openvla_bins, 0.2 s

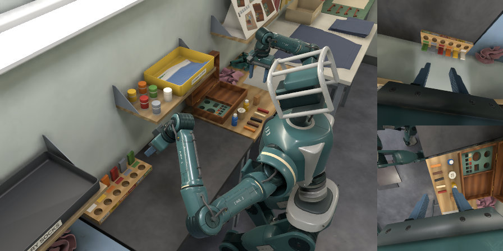R 322 -223 1622, 0 76 65, -85 -34 40, 58. L -126 81 1235, -51 43 75, -52 54 -66, 47. Base. Camera 1958, 0 -76 -65

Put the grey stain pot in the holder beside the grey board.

128 128 128 128 128 128 135 140 100 125 127 129 127 108 128 128 128
